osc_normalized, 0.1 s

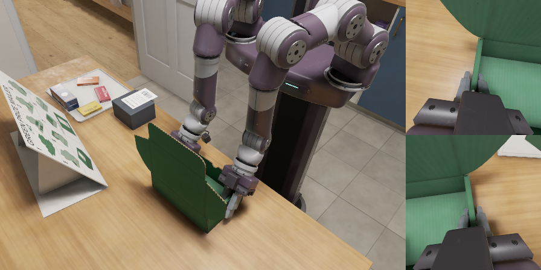R 488 -114 847, 57 -11 -82, -2 -99 11, 18. L 489 111 851, 61 7 -79, -3 -99 -11, 18. Base. Camera 930 385 1617, -56 -47 -68, -66 75 3

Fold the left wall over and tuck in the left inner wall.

[0.000, 0.000, 0.000, 0.000, 0.000, 0.000, 0.69, -0.004, 0.001, -0.012, 0.000, 0.000, 0.000, 0.69, 0.000, 0.000, 0.000]
